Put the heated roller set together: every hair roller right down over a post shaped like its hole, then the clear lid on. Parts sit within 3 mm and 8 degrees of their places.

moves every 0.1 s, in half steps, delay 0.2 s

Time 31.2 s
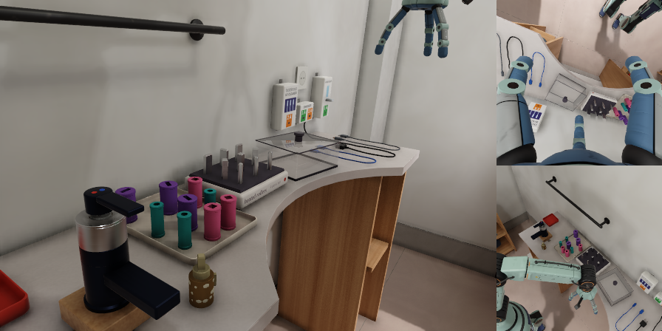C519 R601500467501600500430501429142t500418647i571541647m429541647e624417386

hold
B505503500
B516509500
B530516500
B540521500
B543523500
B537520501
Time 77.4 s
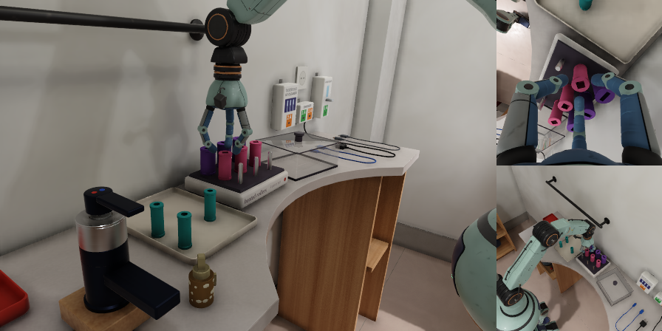C519 R491554443501600499419501559042t500472646i526516646m475514646e553446405

R457504423500494500500i499499500
R451516415500492500500
R446524411500492500500
R443528408500494500500
R445528409499494501500
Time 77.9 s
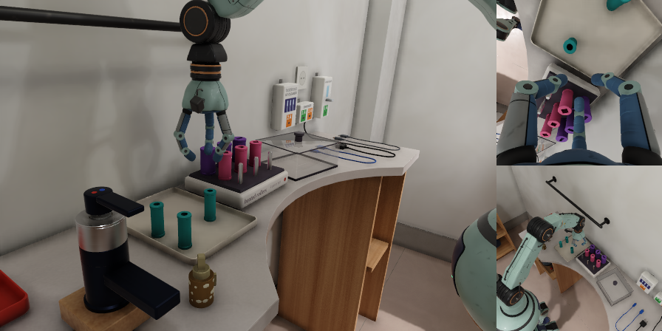C519 R480555423500600501416500554043t500471646i526515647m474515647e549445396

R446530413499494501500
R452528422500496500500
R460524437500496500500
R471518452499496501500
R485510472
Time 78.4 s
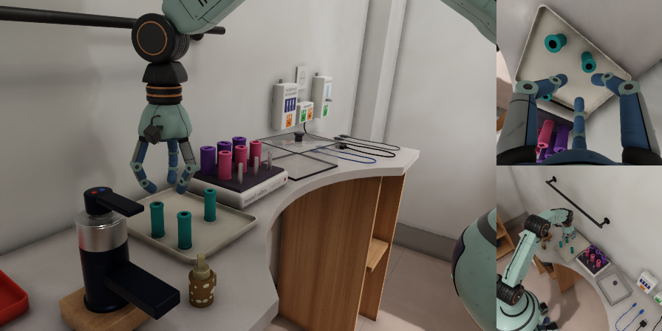C519 R466563400501600501413500550043t500471646i526515646m474515647e538453386

hold
hold
hold
hold
R500516503t500505500i496498500m504498500
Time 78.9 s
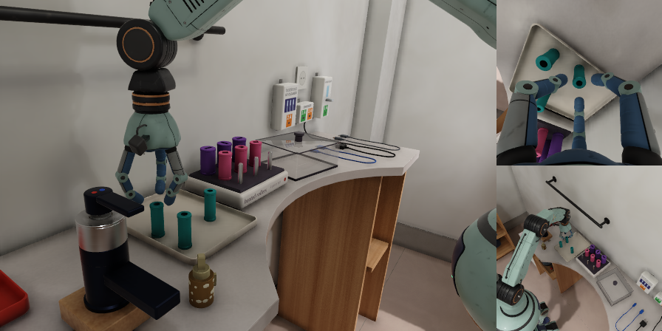C519 R463564395500600500413500549043t500471646i526515646m474515647e535456383

R500530503
R501532501t500505500i496498500m504498500
R500524500t500505500i496498500m504497500
R500512500t500505500i496498500m504497500
Rt500505500i496498500m504497500
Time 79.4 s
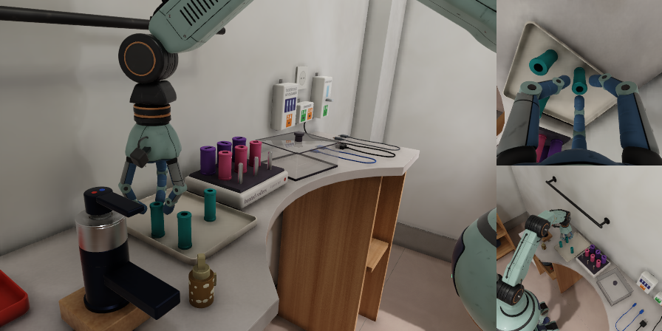C519 R463570395500600500413500549033t500476646i522513646m478513647e534459384

Rt500505500i496497500m504498500
Rt500505500i496497500m504498500
Rt500505500i496497500m505498500
Rt500503499i496498498m504498498
R500498500t500507496i490494494m510494494
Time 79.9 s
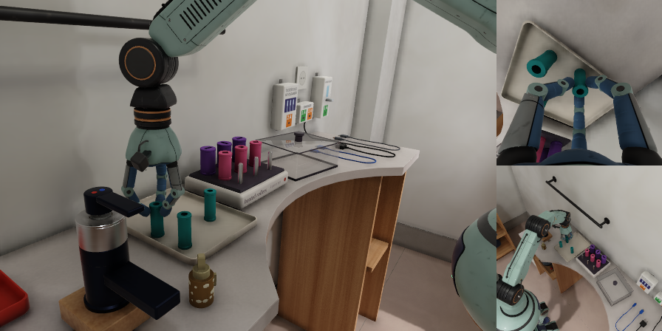C519 R463571395500600500413500549022t500483647i517510647m483510647e533460384

R500478500t500512493i484491490m516490490
R504456504i484491491
R521448524t500512494
R539448549
R553450567i486491492
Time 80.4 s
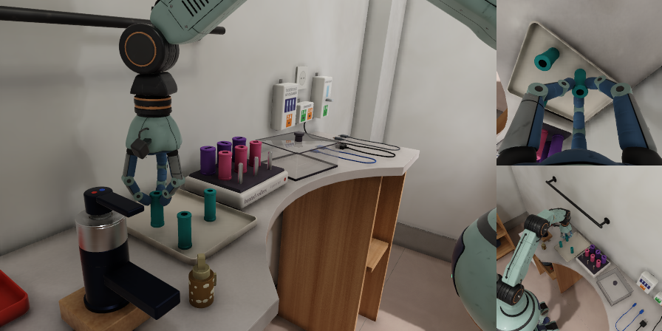C519 R464565396500600500413500549019t500484646i515510646m484509646e535457384

R562452575
R566456579
R567460578
R570466580
R572470582
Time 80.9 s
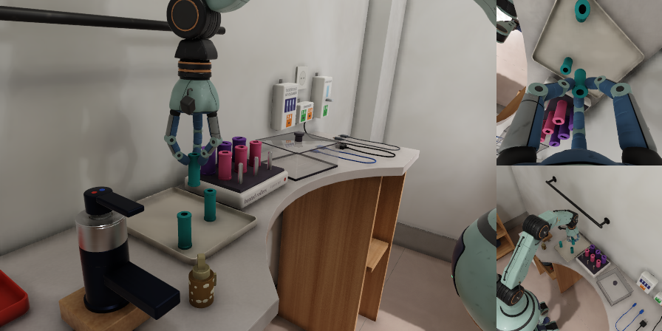C519 R479552415499600500413499549019t500484646i515509646m484509646e547443391

R570476583
R569480582
R564490575
R559498569
R548506560
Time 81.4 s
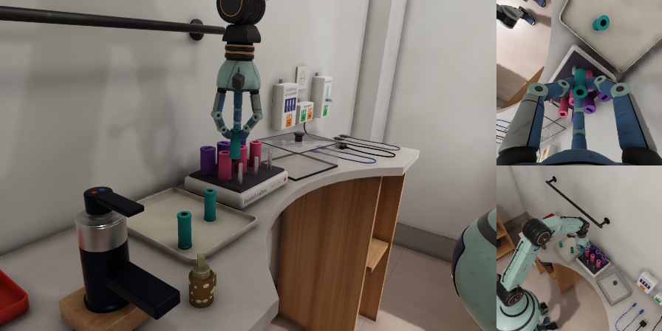C519 R499545437500600500413500549019t500484646i515509646m484509646e560436399

R536512544
R520510523i486490492m516492491
hold
hold
hold
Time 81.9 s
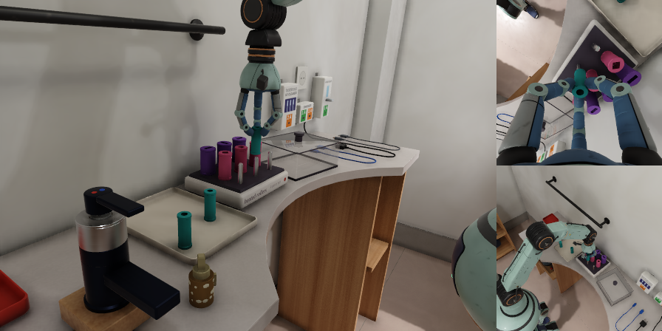C519 R509546449500600500413500549019t500484646i516509646m484509646e565435404

R501504501500500497500
R503510500500500494500
R503516500
R501518499
R501524499
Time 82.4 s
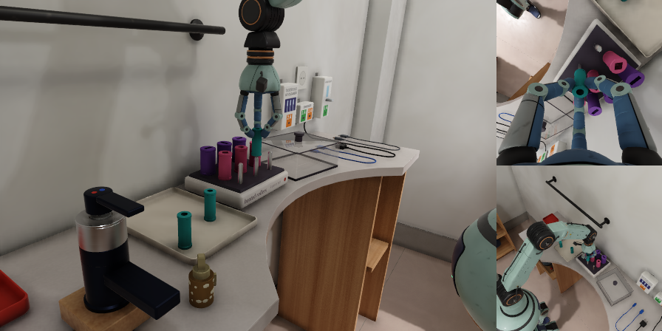C519 R509548449502600500413502549019t500484646i516509646m484509646e564436405

R500534500
R500542500
R501544501
R500534500
R501522499
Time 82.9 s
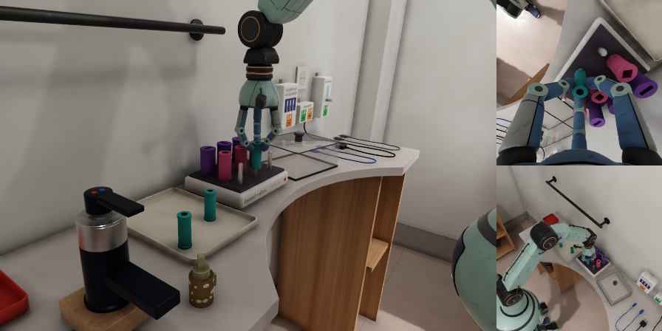C519 R509557449503600500413502549019t500484646i516509646m484509646e561439407

hold
R501502499
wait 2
Rt500506497i492495496m508496496
R500498500t500499500i499500500m501500500
Rt500498500i502501500m498501500
R500496500t500496500i504502500m497502500
R500476500t500488500i509505500m491505500
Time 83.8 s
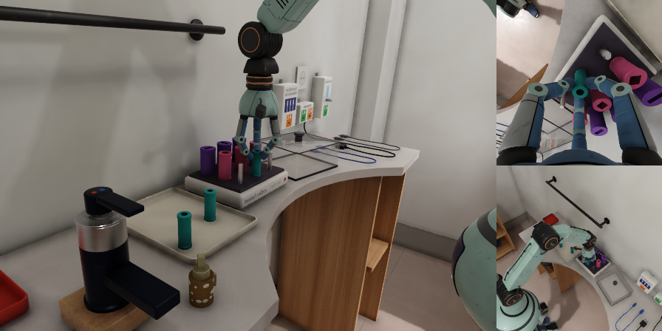C519 R509561449502600500413502549020t500483646i516510646m484510646e559442408

R498458496i509505500m491505500
R491460481i505503500m494503500
R478474461499500501500m498501500
R466492442
R457506428501500501500
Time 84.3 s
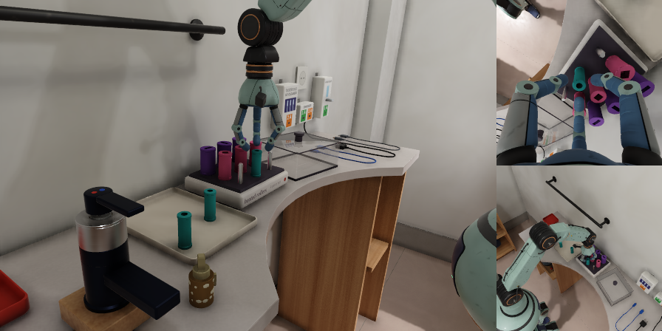C519 R509554447502600500413502549042t500471646i525515646m475515646e562438406

R451520417
R446528413
R445536415499500501500
R445538423
R452536434
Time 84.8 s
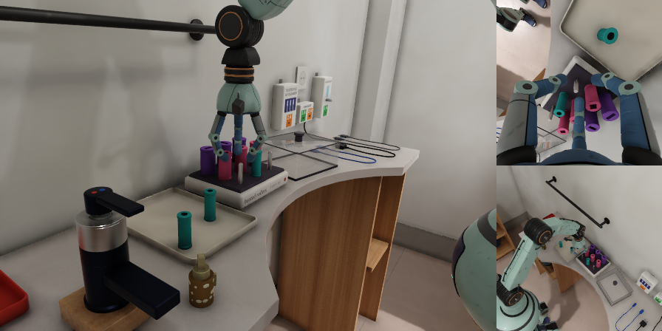C519 R497556428501600501413501549043t500470646i525515646m474515646e555439397

R464530451
R480516474500500503500
R494506492
R500500500
hold
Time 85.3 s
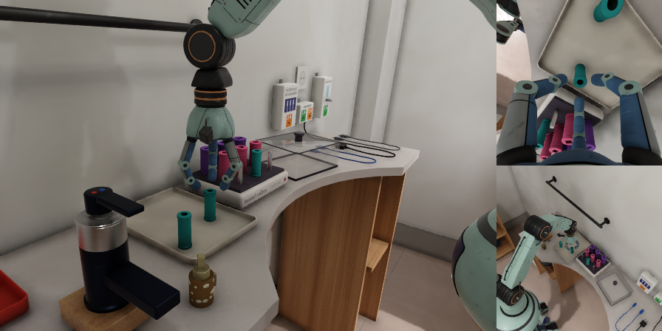C519 R485564412501600500413500549043t500470646i525515646m474515646e547445392

R500502500t500505500i497498500m504498500
R500516500
R500528500i497498500
R500528500t500504500i496498500m504498500
R500522500t500504500
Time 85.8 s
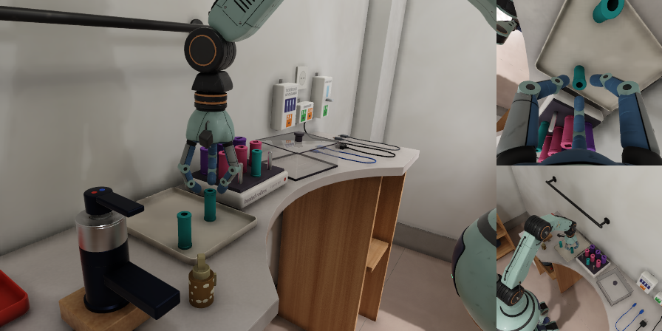C519 R485567412500600500413500549036t500475646i523513646m477513646e546445392

R500512500t500504500i496498500m504498500
R500504500t500504500i497498500m504498500
Rt500504500i497498500m504498500
Rt500504500i496498500m504498500
Rt500505500i496498500m504498500
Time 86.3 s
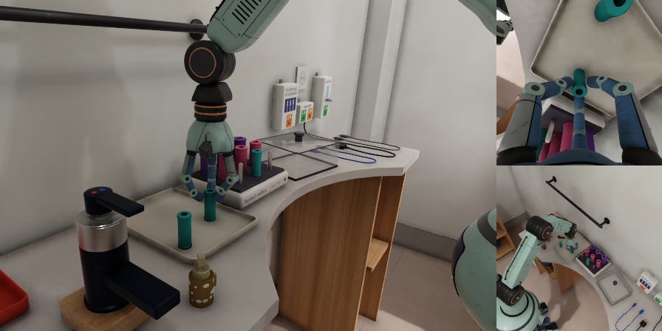C519 R485571412500600500413500549025t500481646i518511646m482511646e544448393

Rt500501500i500499500m501499500
R500496500t500505498i494496497m507496497
R500474500t500509495i488492493m513492493
R504448504t500513493i484491491m516490490
R521432527
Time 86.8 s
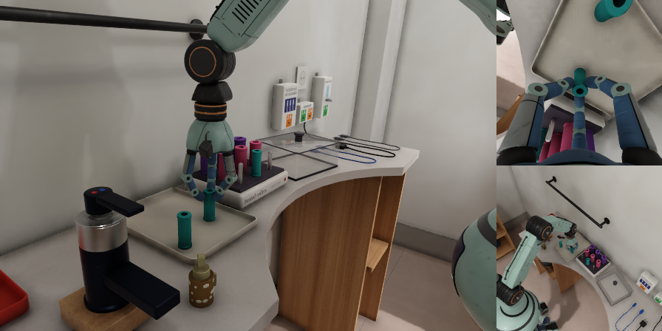C519 R485570412500600500413500549020t500483647i517509646m484510647e544448393

R542426552m515491491
R551428566
R556432572
R556440578
R558450582
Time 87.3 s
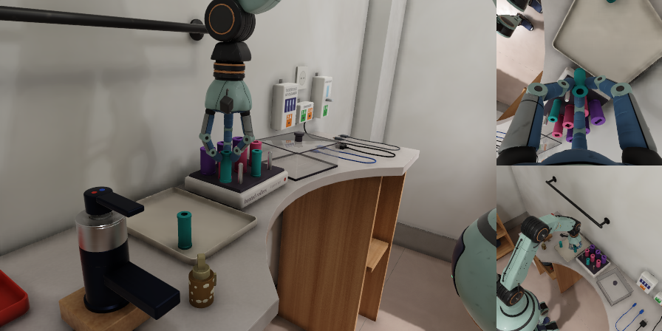C519 R494551423500600500413499549019t500484646i516509646m485509646e556437394

R556462587
R554474589
R551494592
R548510590
R539526576
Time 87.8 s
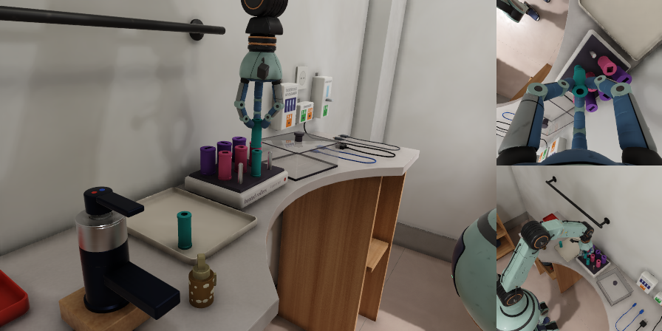C519 R510540447500600500413500549019t500484646i516509646m485509646e567432401

R528534555
R514524526501500499500
R503508508
hold
hold
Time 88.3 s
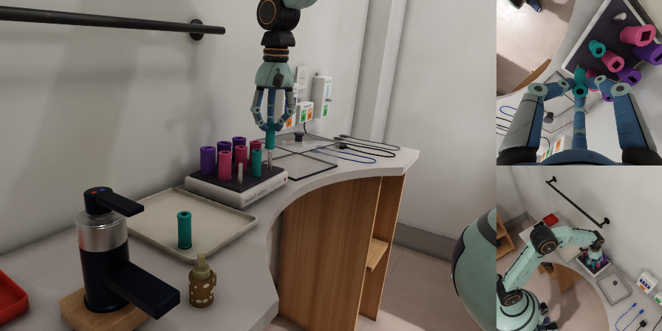C519 R518546462500600500413500549019t500484646i516509646m485509646e568436410

R503502500501500499500
R503504500
R503506500
R501508499
R500510500
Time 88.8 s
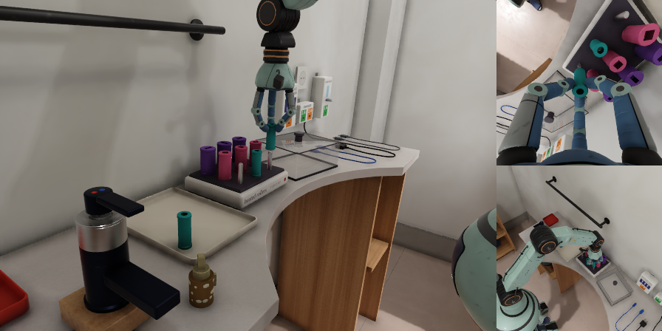C519 R518547462501600501413501549019t500484646i516509646m485509646e568436410

R500514500
R500522500
R500532500
R500542500
R501544501
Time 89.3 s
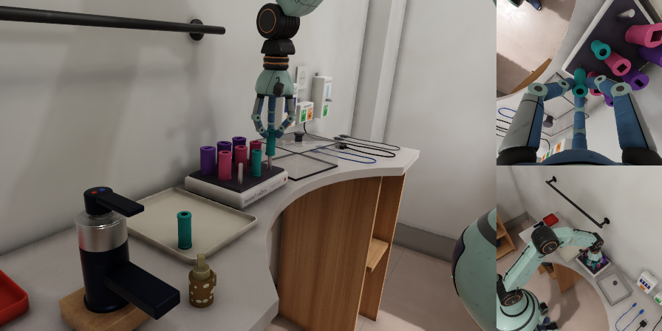C519 R519551462501600501413501549019t500484646i516509646m485509646e567438411

R503534500
R501522499
hold
hold
R500500500
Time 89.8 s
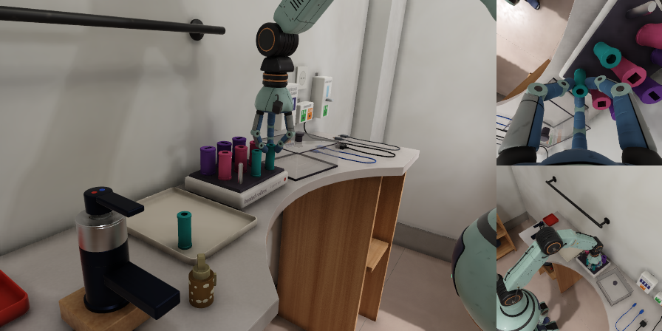C519 R519560462501600501413501549019t500484646i516509646m485509646e564442414

hold
Rt500508496i488494494m511492494
Rt500503499i496498498m504497498
R500498500t500499500i501500500m499501500
Rt500497500i503501500m498502500
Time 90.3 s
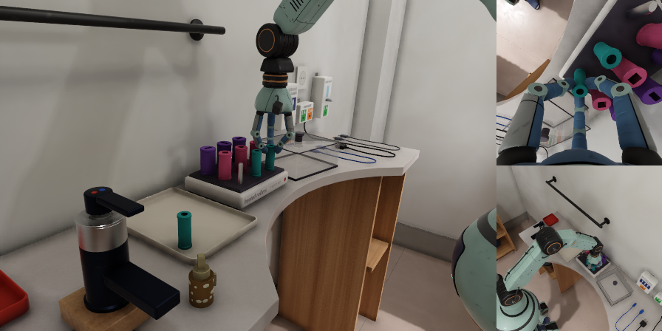C519 R519560462501600501413501549019t500484646i516510646m485509646e564442414

R500496500t500495500i504502500m496502500
R500476500t500488500i510506500m491505500
R497458494t500490500i507504500m492504500
R483460468
R466474439
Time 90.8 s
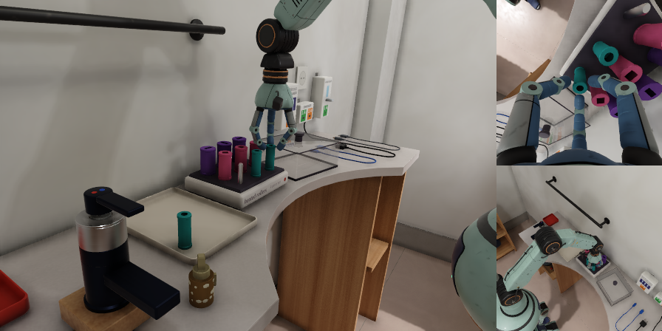C519 R519557462501600501413501549036t500474646i523514646m478513646e565441413

R452488419
R448502409
R444508404
R446510402
R446514402
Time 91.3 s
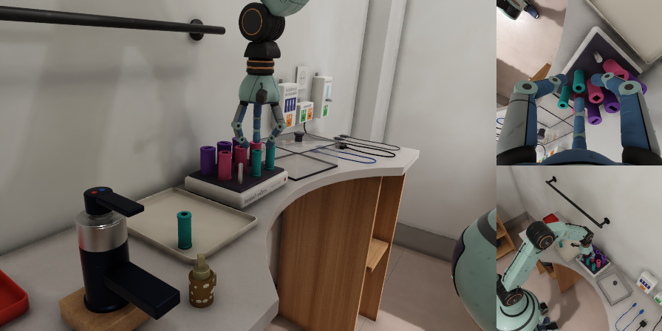C519 R507553443501600501413501549043t500471646i525515646m474515646e563436404

R447520406
R449522405
R449522405499500501500
R449522405
R449522405
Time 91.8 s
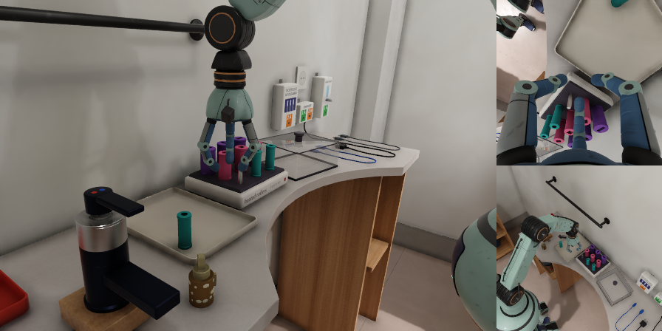C519 R493557416501600501413501549043t500471646i525515646m474515646e554438393

R452522407
R453520414497500503500
R464518429
R474514449
R486506474
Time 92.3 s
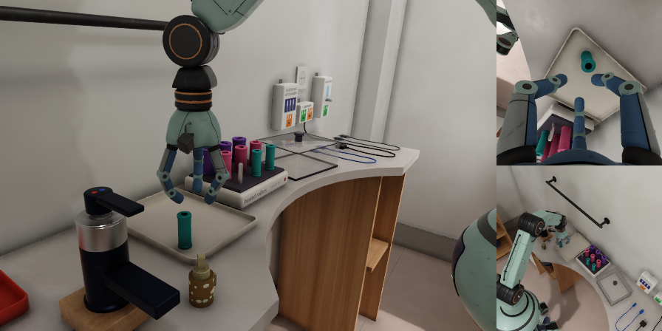C519 R479563391500600500413500549043t500470646i525515646m474515646e545444383

hold
hold
hold
R500516500t500504500i497498500m504498500
R500532500
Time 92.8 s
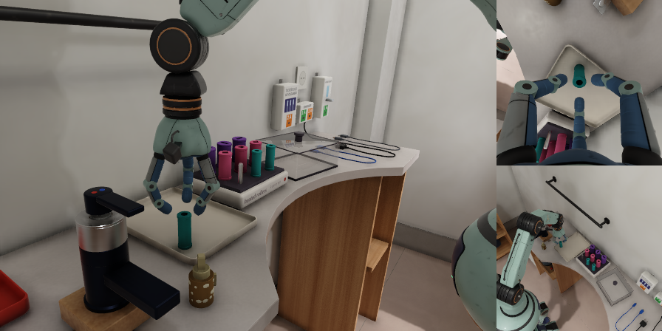C519 R477564386500600500413500549043t500470646i525515646m474515646e542446380

R499532501t500504500i497498500m504498500
R499522501t500504500i497498500m504498500
R501512501t500504500i497498500m504497500
Rt500504500i497498500
R500500500t500504500i497498500m504497500
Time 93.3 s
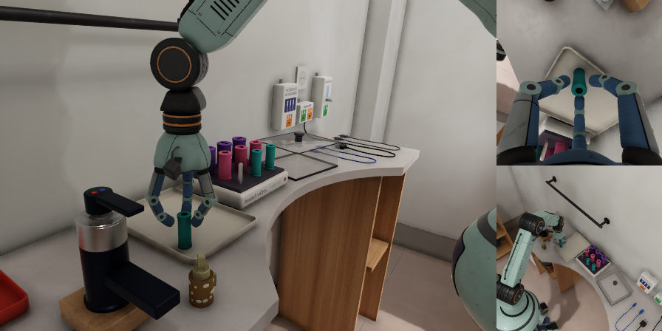C519 R476571387500600500413500549032t500476646i522512646m479512646e540449380

Rt500504500i497498500m504498500
Rt500504500i497498500m504498500
Rt500504500i497498500m504498500
R500496500t500499500i500501500m500499500
R500478500t500504498i494497497m506496497
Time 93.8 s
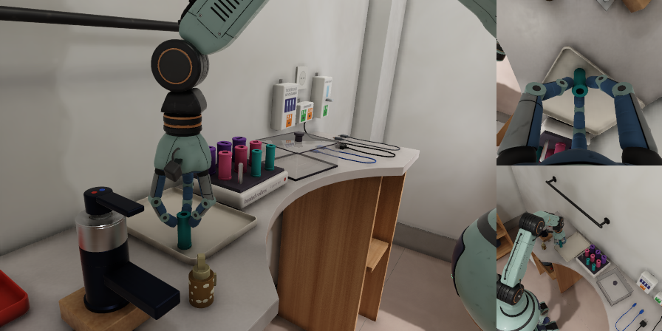C519 R477571387500600500413500549022t500482646i518510646m484510647e539449380

R502456504t500509496i488493494m512492493
R514450526t500513494i484491492m516491491
R525454553
R533456573i486492492
R540456587
